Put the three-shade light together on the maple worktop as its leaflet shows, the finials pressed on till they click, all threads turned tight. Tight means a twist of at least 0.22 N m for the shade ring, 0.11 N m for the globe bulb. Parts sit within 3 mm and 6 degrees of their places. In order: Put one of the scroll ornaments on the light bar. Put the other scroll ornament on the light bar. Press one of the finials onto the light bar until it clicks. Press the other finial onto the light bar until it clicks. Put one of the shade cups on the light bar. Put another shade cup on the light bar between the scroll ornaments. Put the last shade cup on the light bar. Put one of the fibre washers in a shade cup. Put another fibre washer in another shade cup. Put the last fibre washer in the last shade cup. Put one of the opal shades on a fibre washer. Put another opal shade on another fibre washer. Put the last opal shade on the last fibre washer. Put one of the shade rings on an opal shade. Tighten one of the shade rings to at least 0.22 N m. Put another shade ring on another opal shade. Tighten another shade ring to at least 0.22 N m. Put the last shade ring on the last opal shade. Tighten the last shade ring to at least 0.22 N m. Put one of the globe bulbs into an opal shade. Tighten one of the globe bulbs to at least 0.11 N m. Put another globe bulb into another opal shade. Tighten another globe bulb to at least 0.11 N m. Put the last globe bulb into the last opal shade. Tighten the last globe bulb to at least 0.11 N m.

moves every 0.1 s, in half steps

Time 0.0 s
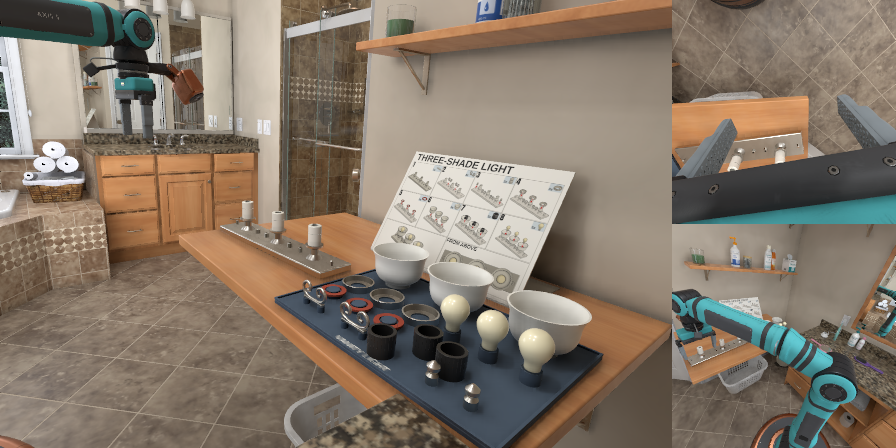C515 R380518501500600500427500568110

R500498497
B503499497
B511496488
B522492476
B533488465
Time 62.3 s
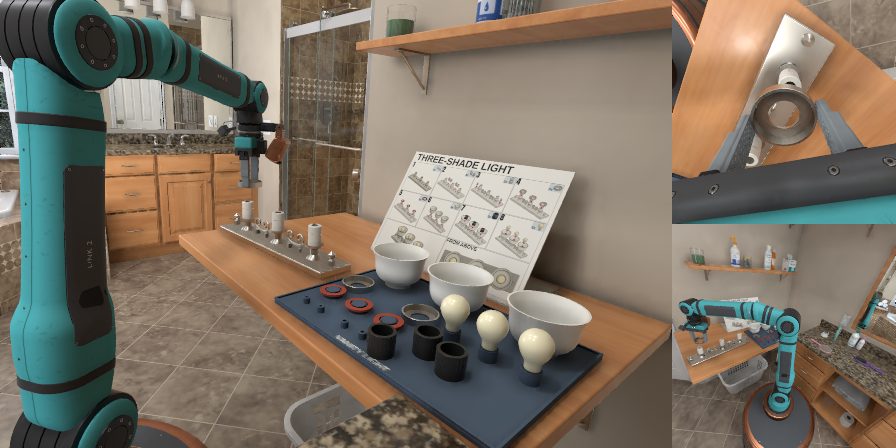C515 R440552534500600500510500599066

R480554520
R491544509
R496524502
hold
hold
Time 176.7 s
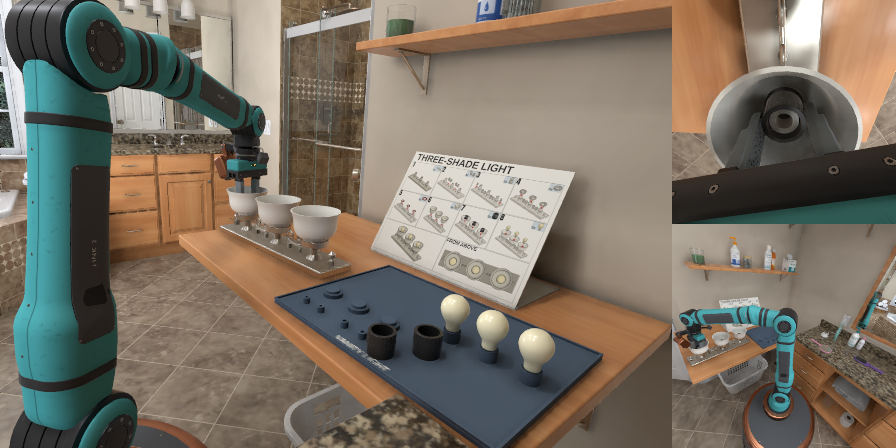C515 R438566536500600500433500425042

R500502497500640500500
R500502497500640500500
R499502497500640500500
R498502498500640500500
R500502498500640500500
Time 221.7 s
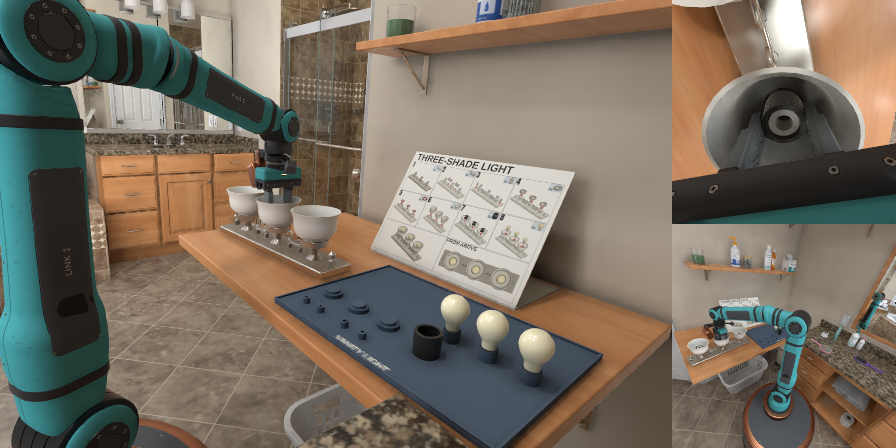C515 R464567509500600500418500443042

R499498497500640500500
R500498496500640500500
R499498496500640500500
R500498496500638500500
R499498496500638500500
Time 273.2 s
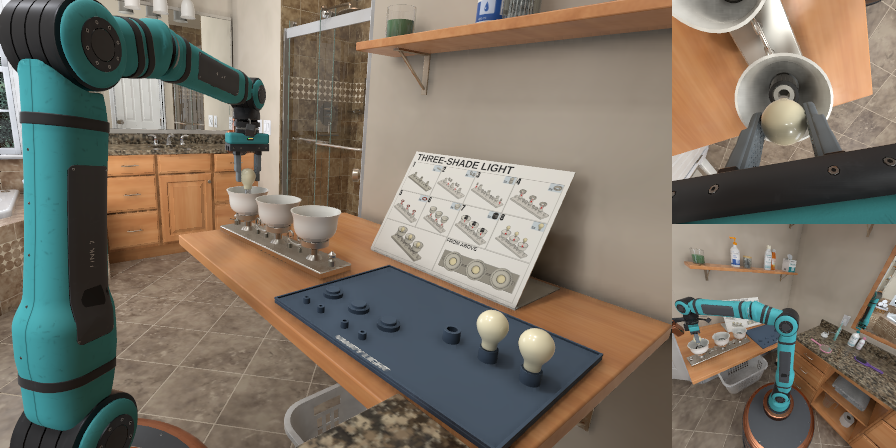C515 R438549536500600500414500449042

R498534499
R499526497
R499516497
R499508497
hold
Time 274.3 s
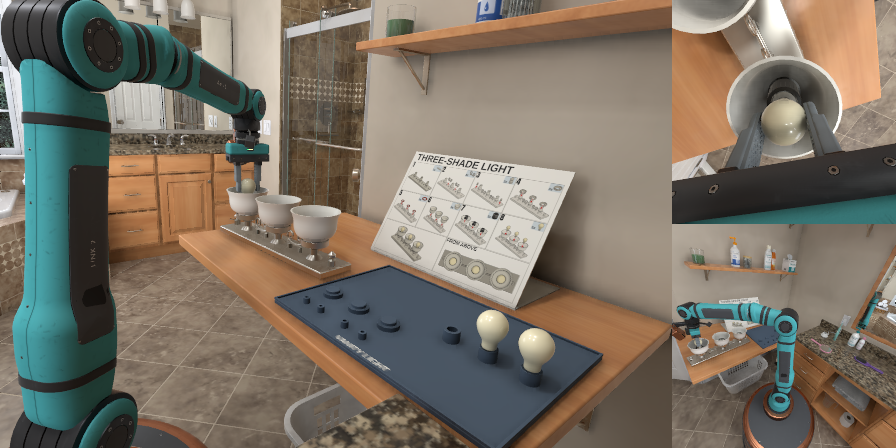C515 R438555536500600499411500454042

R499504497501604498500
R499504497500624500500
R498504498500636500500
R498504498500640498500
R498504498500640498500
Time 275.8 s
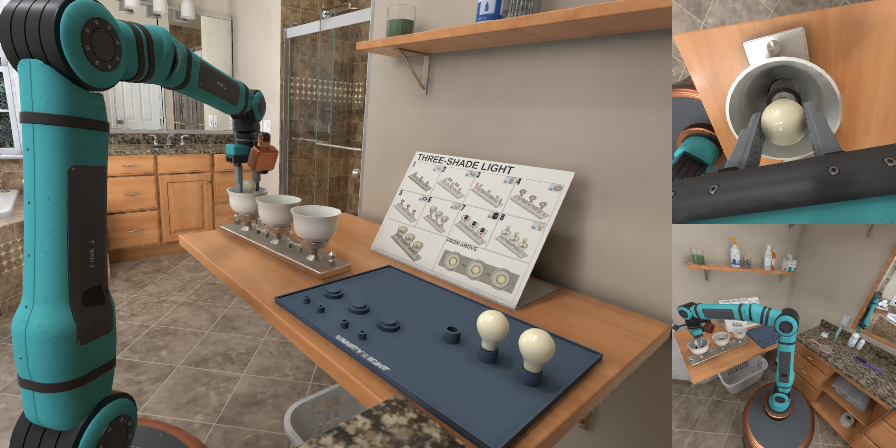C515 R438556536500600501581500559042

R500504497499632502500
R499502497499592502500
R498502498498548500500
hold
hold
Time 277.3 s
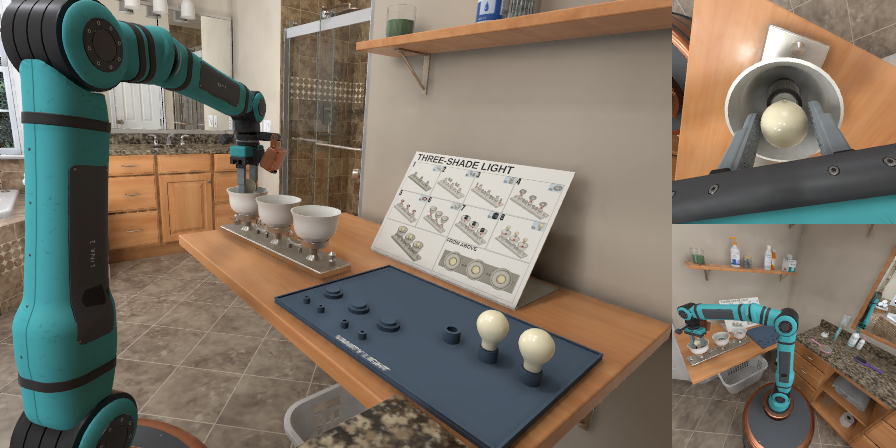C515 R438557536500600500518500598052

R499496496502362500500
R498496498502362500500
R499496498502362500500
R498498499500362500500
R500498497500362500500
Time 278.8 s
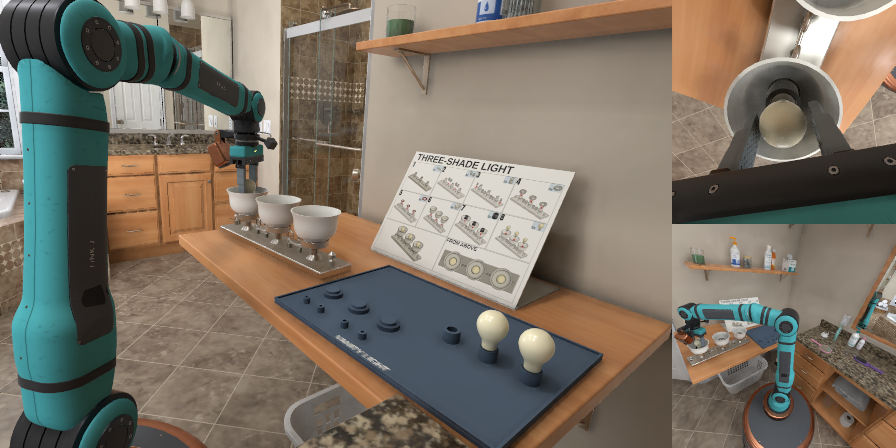C515 R438557536500600500482501402052

R500498498498362500500
R498498498500362500500
R498496500500362500500
R499496497500370500500
R498498499500410500500
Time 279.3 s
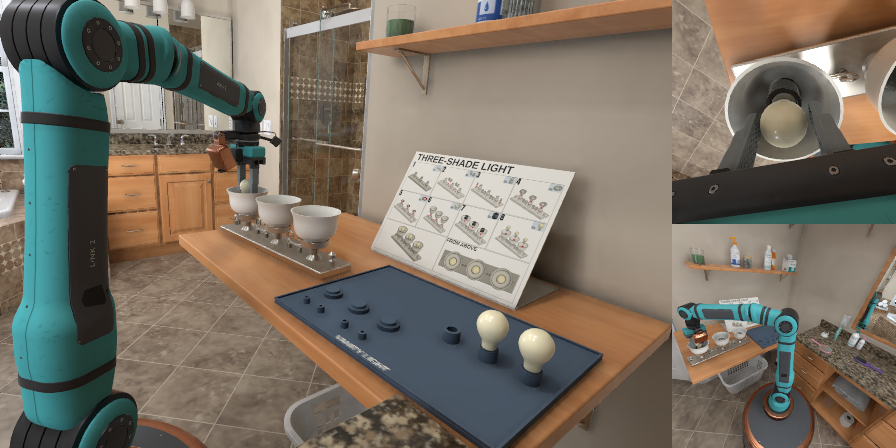C515 R438557536500600500575500434052

R499498498500462500494
R499498498500522500500
R499496498500566500494
R498498497500602500494
R497498497500624500494
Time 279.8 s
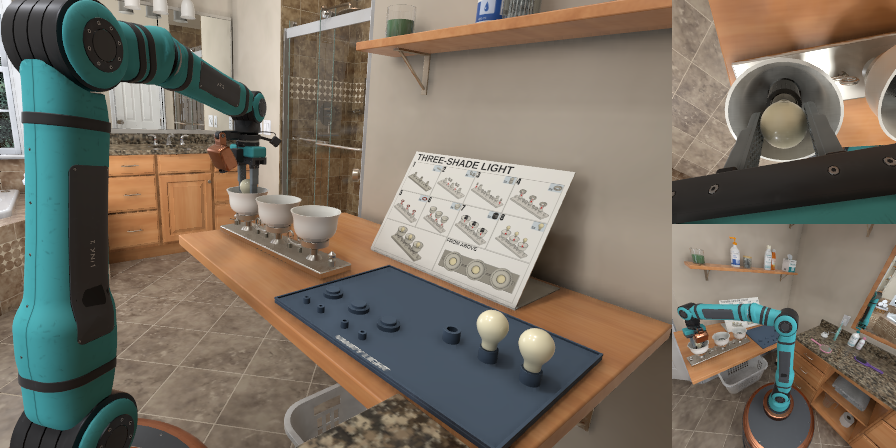C515 R438557536500600500566500425044

R498498496500634500500
R499498497500638500494
R499498497500638500500
R498498498500638500500
R498498496500638500500
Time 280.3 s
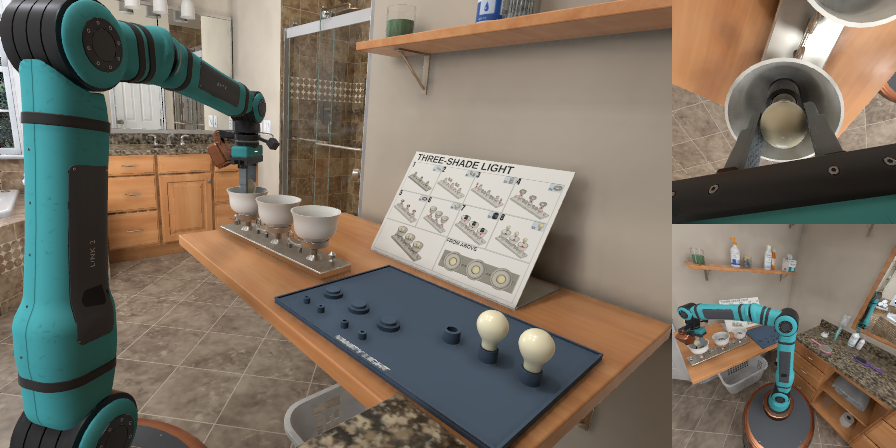C515 R438557536500600500469500405043

R499498496500638500500
R498498497500638500500
R497498497500638500500
R500498497500638500500
R499498497500640500500
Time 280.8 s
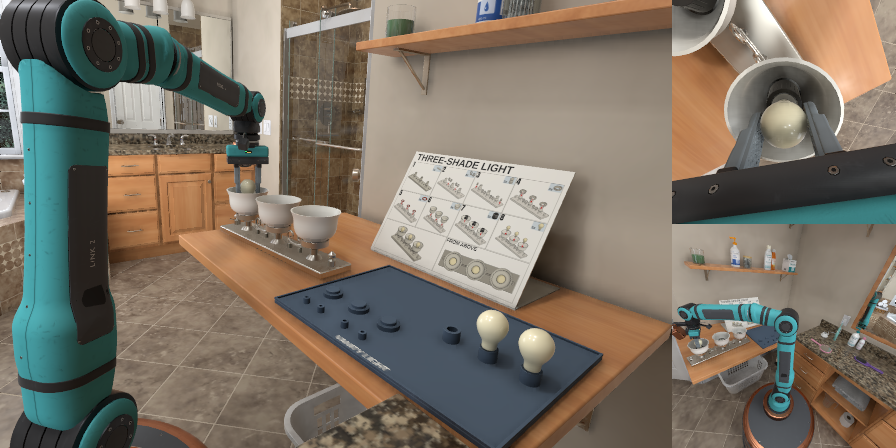C515 R438557536500600500402500479043

R498498498500640500500
R498498498500638500500
R498498498500638500500
R499498498500638500500
R499498498500638500500
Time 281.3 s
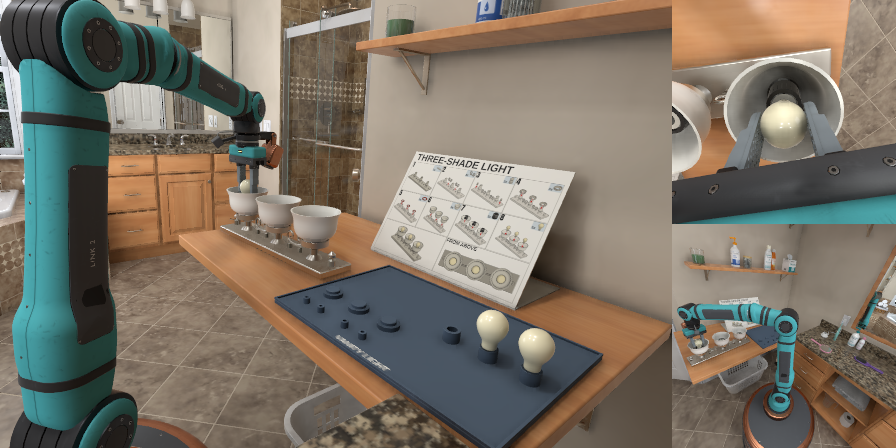C515 R438557536500600500433500574043

R499498499500638500500
R499498497500638500500
R499498497502638501500
R498498498502638500500
R498498498500640500500
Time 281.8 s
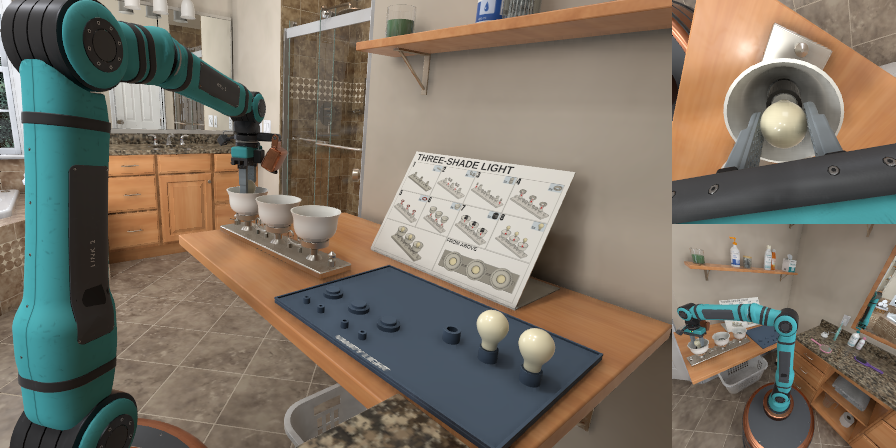C515 R438557536500600500530500595043

R499498498500640500500
R499498498500638500500
R500498497500638500500
R500498497500630500500
R499498497500592500500
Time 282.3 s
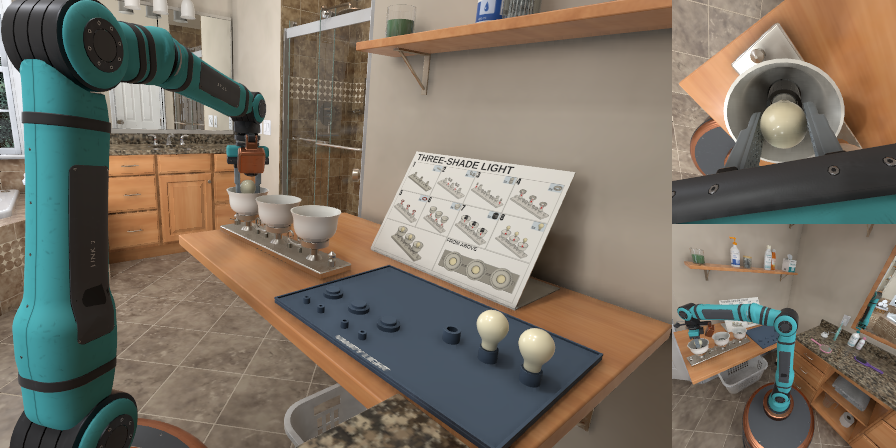C515 R438557536500600500598500522043

R498498498500548500500
hold
hold
hold
R498498498500464500510
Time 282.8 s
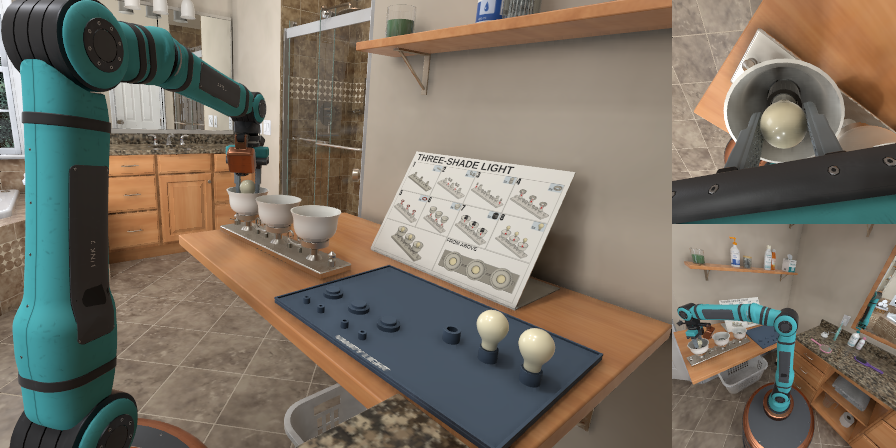C515 R438557536500600500600500501043

R498498498500428500509
R498496498500392500500
R498496498502374498500
R499496497503366499500
R499498497501362498500
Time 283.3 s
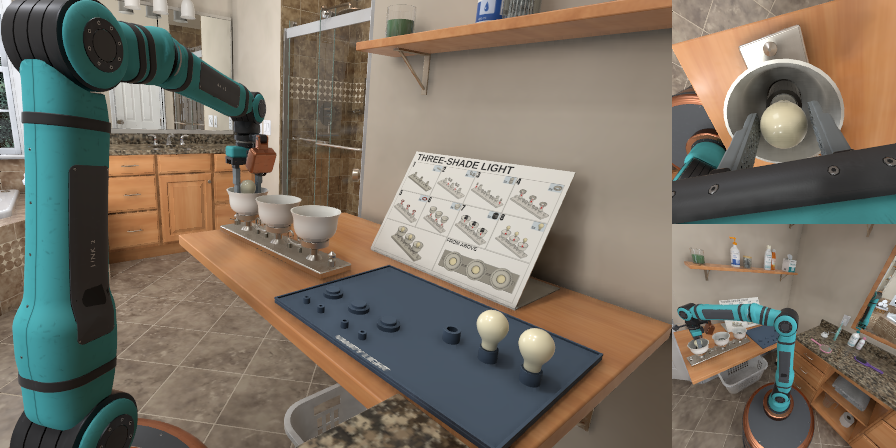C515 R438557536500600500572500569052

R500498497500362500500
R499498498500362500500
R498496496500362500500
R497496496500362500500
R498496496500362500500
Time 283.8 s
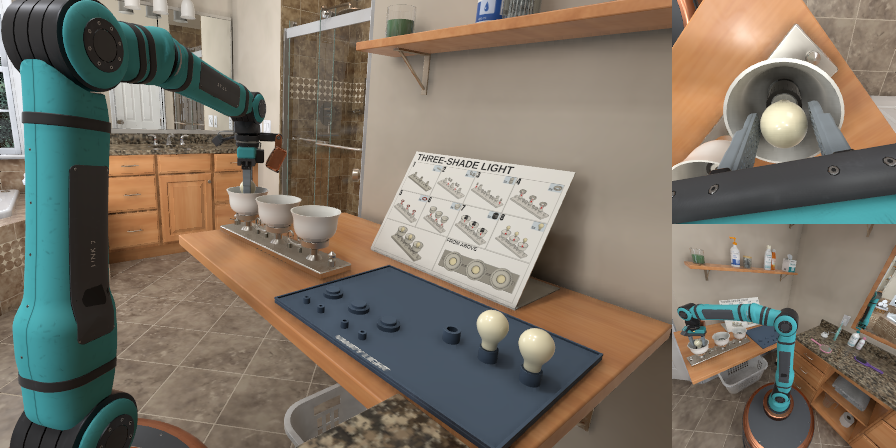C515 R438557536500600500477500597052

R499498498502362500500
R499498497502362501500
R500498497502362501500
R499496498500362500500
R499496498500362500500
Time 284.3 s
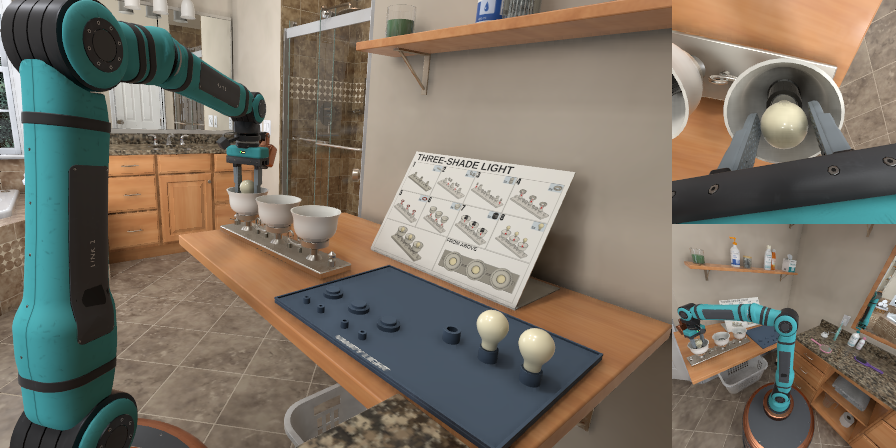C515 R438557536500600500404500529052

R499496498502362499500
R500498498502360500500
R498498498500360500500
R499498497500362500500
R498498499500362500500
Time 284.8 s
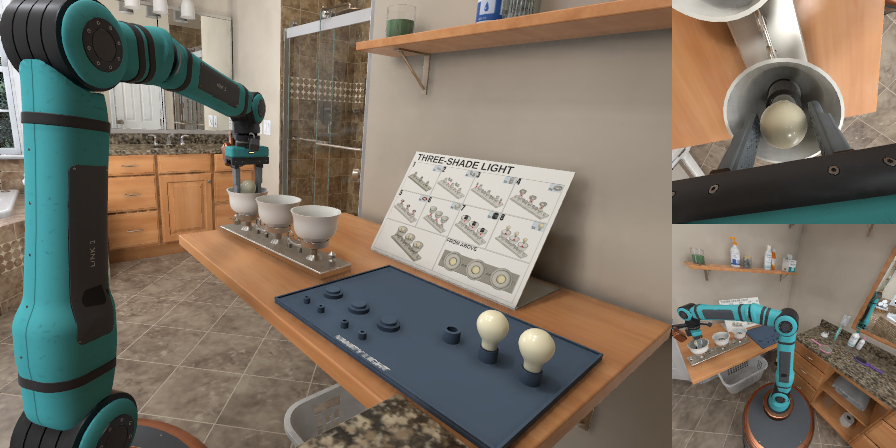C515 R438557536500600500428500431052

R499496499500362500500
R499496498500362500500
R498496496500362500500
R499498496500362500500
R498498498500362500500
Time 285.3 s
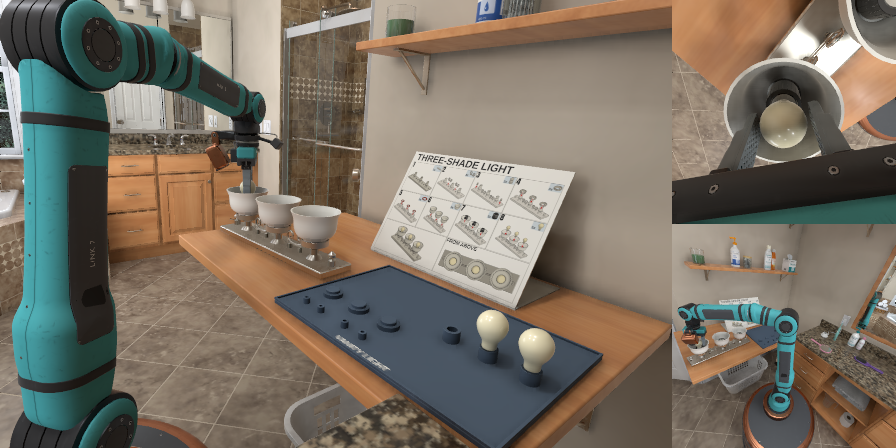C515 R438557536500600501523501403052

R499498498498362500500
R498498499498370499500
R498496499500410500500
R499496498500462500494
R499496498500522500500
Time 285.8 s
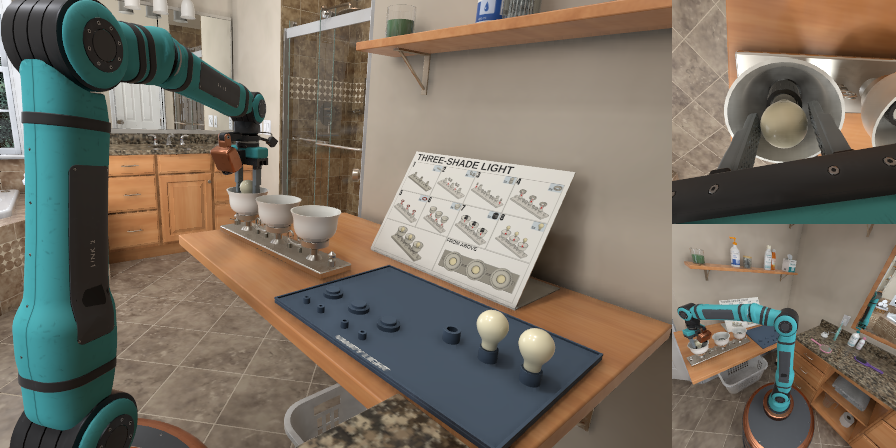C515 R438557536500600500586500449049

R499498498500566500494
R499498498500602500494
R499498498500624500500
R500498497500634500494
R499498497500638500500
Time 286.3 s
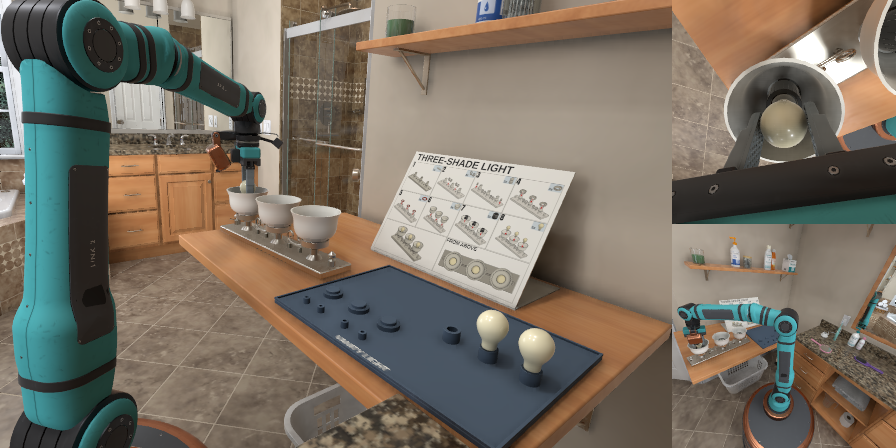C515 R438557536500600500531500405044

R499498497500638500500
R498498498500638500500
R498498498500638500500
R499498496500638500500
R498498497500638500500
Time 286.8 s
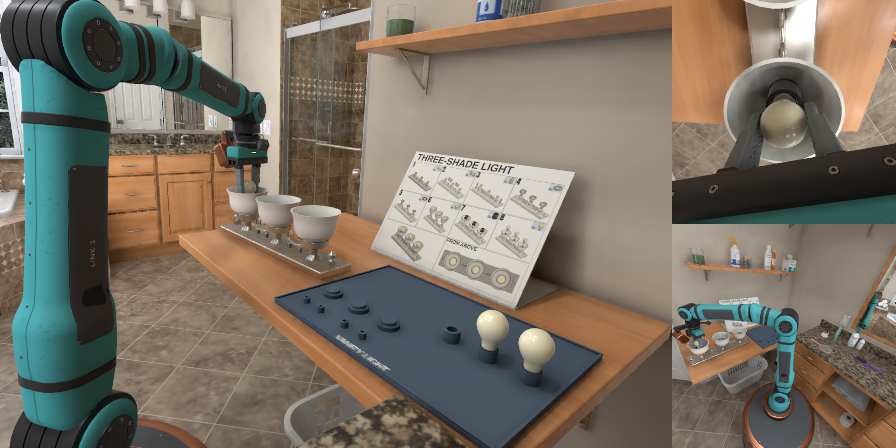C515 R438557536500600500433500425044

R497498497500638500500
R500498497500638500500
R499498497500638500500
R498498498500640500500
R498498498500640500500
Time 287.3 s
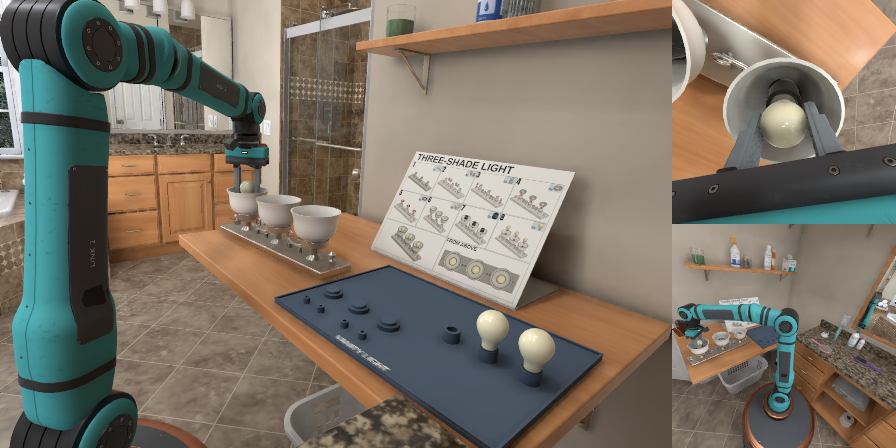C515 R438557536500600500402500520044

R497498496500638500500
R498498496500638500500
R498498497500638500500
R499498499500638500500
R499498497500638500500
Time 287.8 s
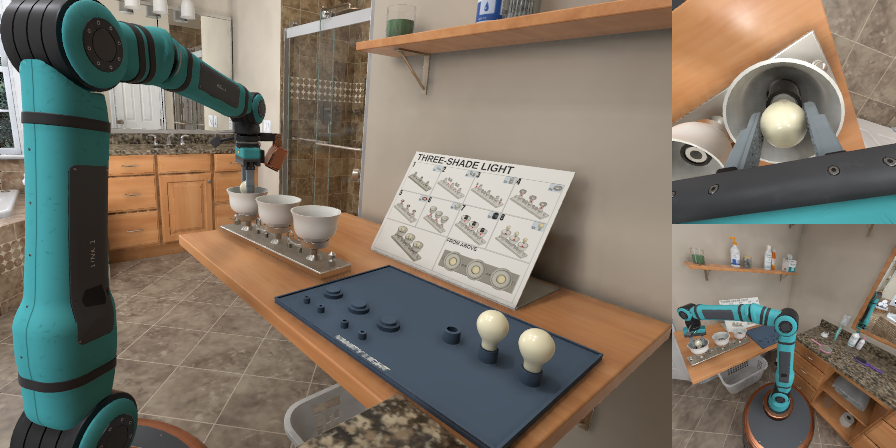C515 R438558536500600500469500595044

R499498497500638500500
R498498498500638500500
R498498498500638500500
R499498498500638500500
R499498498500640500500
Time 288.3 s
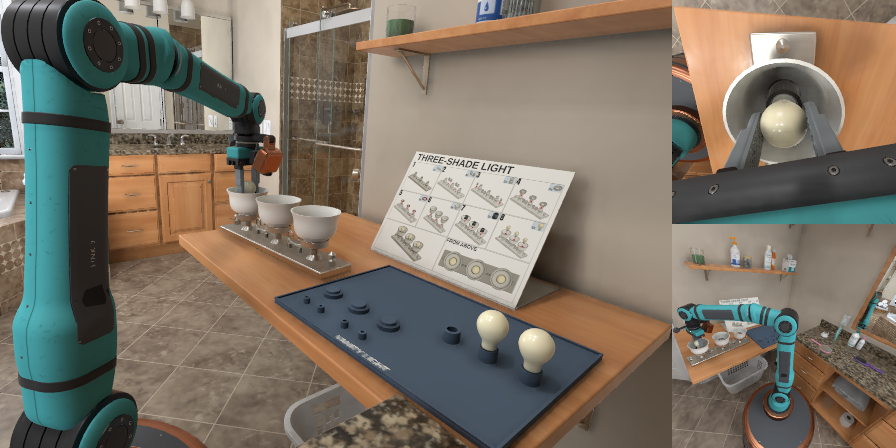C515 R438558536500600500566500575044

R499498499500640500500
R500498497500632500500
R499498497500592500500
hold
R498498498500514500500
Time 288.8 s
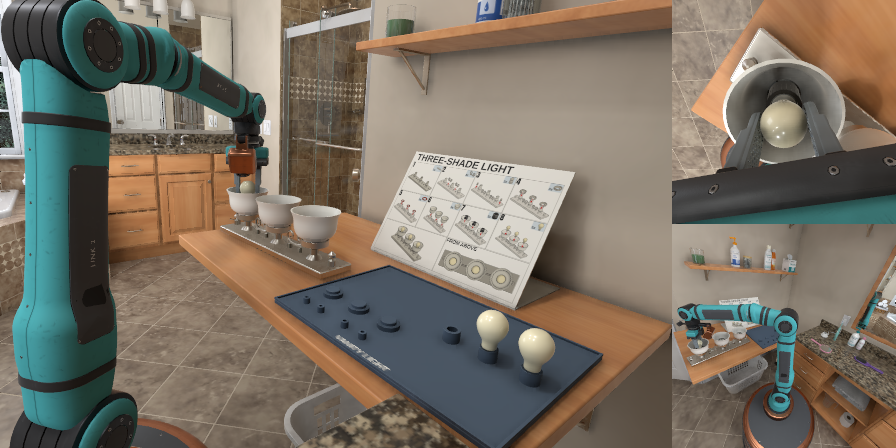C515 R438558536500600500600500503044

hold
hold
R498498498500484500510
R498498498500464500509
R498498498500426500500
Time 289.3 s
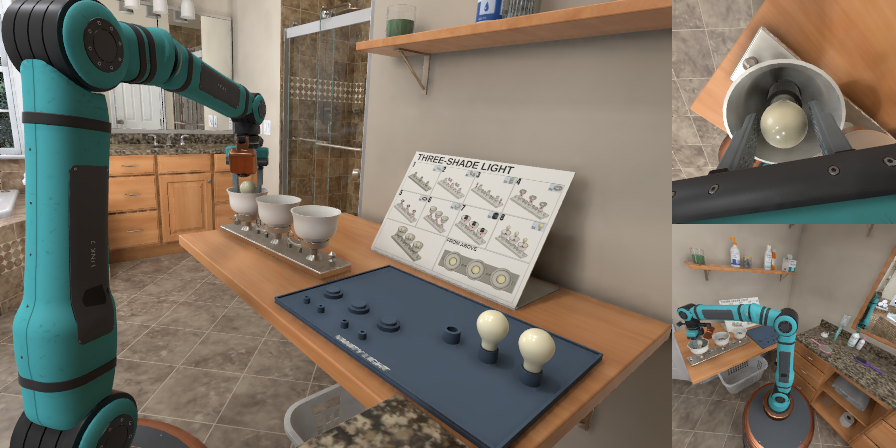C515 R438558536500600500600500510053

R498498498502394500500
R498496498502372500500
R499496497500366500500
R499496497501364498500
R500498497501362499500
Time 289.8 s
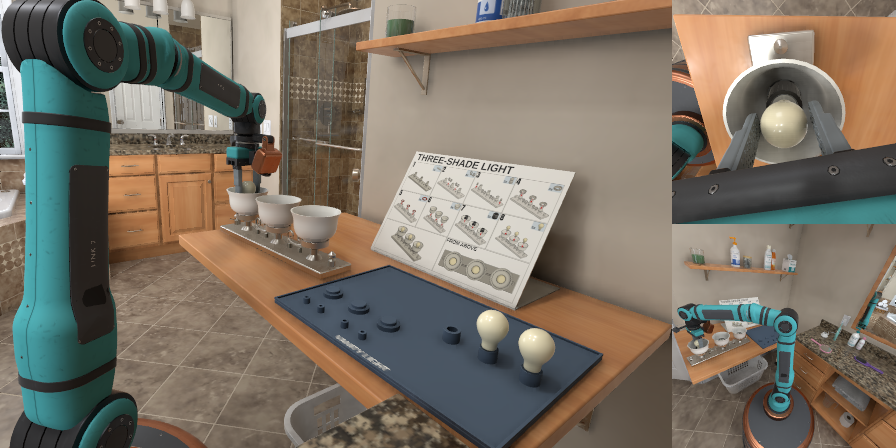C515 R438558536500600500555500584053

R498498497502362499500
R499498496500362500500
R498498498500364500500
R500496498500364500500
R499496498500362500500
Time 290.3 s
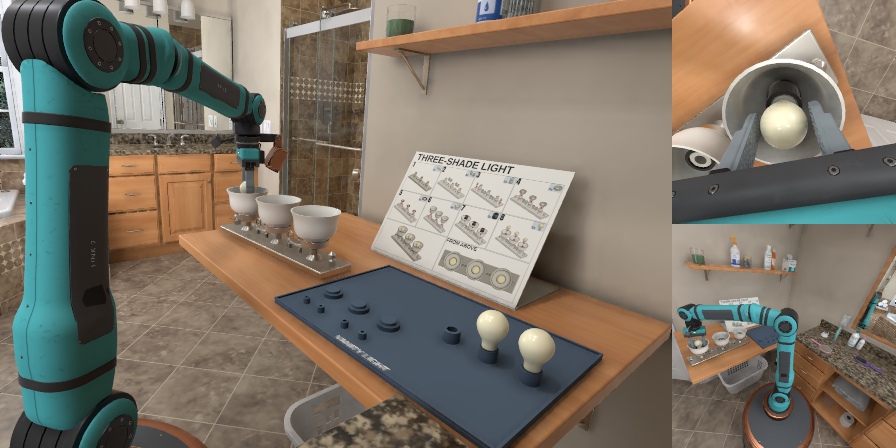C515 R438558536500600500455500590053

R499496497500362500500
R498498499502362501500
R499498498501364502500
R499498498501364502500
R499496496502362499500
